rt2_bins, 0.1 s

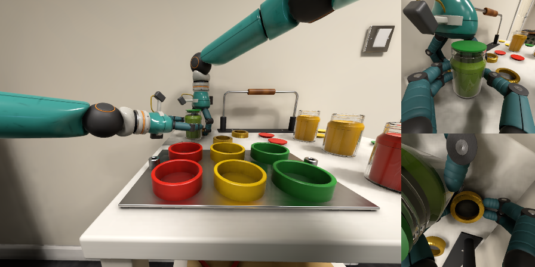R 648 -187 806, 0 0 -100, 99 12 0, 53, tips 0 -38 134, 12 32 131, -12 32 132. L 597 -140 845, 36 -92 -16, -93 -37 -1, 51, tips 0 34 144, 12 -35 147, -12 -34 146. Base. Camera 180 -30 926, 92 -31 -25, -32 -95 0

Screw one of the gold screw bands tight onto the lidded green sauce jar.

0 128 128 128 128 128 128 180 128 132 127 128 125 127 128 125 127 128 128 128 128 128 128 182 128 128 128 128 128 128 128 128 128 128 128 128
